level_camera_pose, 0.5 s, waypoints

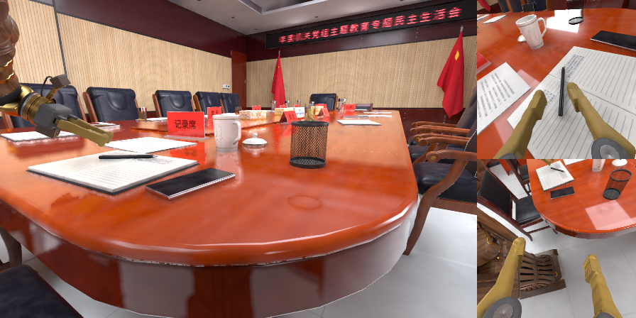R 225 -78 86, -58 68 44, 79 35 51, 100. L -326 77 564, 83 50 23, 27 -1 -96, 37. Camera 141, 0 23 97, 100 1 0
R556480272442568544579535551100 L418519391583550523527499404037

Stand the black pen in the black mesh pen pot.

R556481272442568544579535551100 L418528391
